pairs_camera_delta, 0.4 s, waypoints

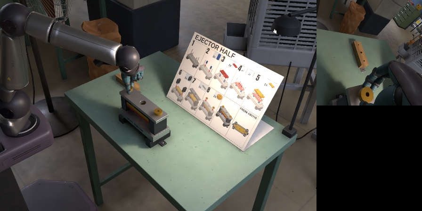R -110 -67 1282, -2 75 66, 5 -65 75, 20, tips 15 29 124, 24 65 125, 7 64 125, -10 42 56, -22 42 51. Base. Camera 918, 0 -77 -64

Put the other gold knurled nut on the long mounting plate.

position x=-3 y=+0 z=-1 rotation rx=+0.0 ry=+36.6 rz=+30.3 grip=-15 thumb thumb_x=+3 thumb_y=+27 thumb_z=-10 index index_x=-3 index_y=-13 index_z=-4 middle middle_x=-1 middle_y=-13 middle_z=-6 ring ring_x=+0 ring_y=+0 ring_z=+0 little little_x=+0 little_y=+0 little_z=+0 | base forward=+0 left=+0 turn_left=+0.0
